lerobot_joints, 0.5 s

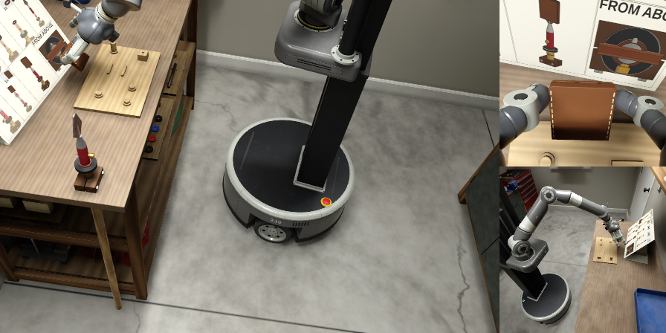R joints -62 45 -34 82 -3 28 114, 716 436 986, 63 9 -77, 16 -99 1, 59, tips 0 -43 176, 30 98 175, 0 40 178, -30 95 176. Torso joints 724. Base. Camera 30 1438 1914, 7 -63 -77, -96 -25 12
{"j1.pos": -62.5, "j2.pos": 45.2, "j3.pos": -34.2, "j4.pos": 82.0, "j5.pos": -3.0, "j6.pos": 28.5, "j7.pos": 114.3, "grip.pos": 39, "thumb_x.pos": 0.0, "thumb_y.pos": -42.9, "thumb_z.pos": 175.9, "index_x.pos": 30.3, "index_y.pos": 97.8, "index_z.pos": 175.4, "middle_x.pos": 0.0, "middle_y.pos": 39.9, "middle_z.pos": 177.9, "ring_x.pos": -30.3, "ring_y.pos": 95.0, "ring_z.pos": 175.8, "t1.pos": 723.8, "forward.pos": 0.0, "left.pos": 0.0, "turn_left.pos": 0.0}

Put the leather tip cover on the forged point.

{"j1.pos": -89.1, "j2.pos": 57.3, "j3.pos": -62.1, "j4.pos": 86.0, "j5.pos": -0.3, "j6.pos": 13.5, "j7.pos": 140.2, "grip.pos": 29, "thumb_x.pos": 0.0, "thumb_y.pos": -36.2, "thumb_z.pos": 175.0, "index_x.pos": 30.3, "index_y.pos": 97.9, "index_z.pos": 175.4, "middle_x.pos": 0.0, "middle_y.pos": 31.1, "middle_z.pos": 176.5, "ring_x.pos": -30.3, "ring_y.pos": 94.6, "ring_z.pos": 176.0, "t1.pos": 723.8, "forward.pos": 0.2, "left.pos": 0.0, "turn_left.pos": 0.0}
